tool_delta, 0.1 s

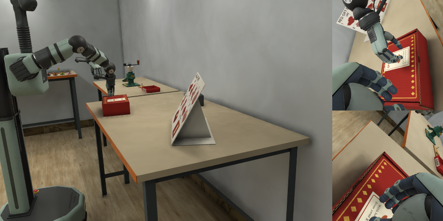R -382 356 1882, -7 100 -7, -11 6 99, 24, tips 13 21 104, 18 58 105, 3 58 105, -11 58 102. L -489 261 2024, -1 100 1, -79 -1 61, 15, tips 12 -25 104, 18 -53 105, 4 -53 105, -11 -53 102. Base. Camera 470, -1 25 97, 100 5 0

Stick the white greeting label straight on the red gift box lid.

R501492494500500502502t500498500i500502500m500502500r500502500 L500500500500500500501t500502500i500498500m500498500r500498500 B500500500
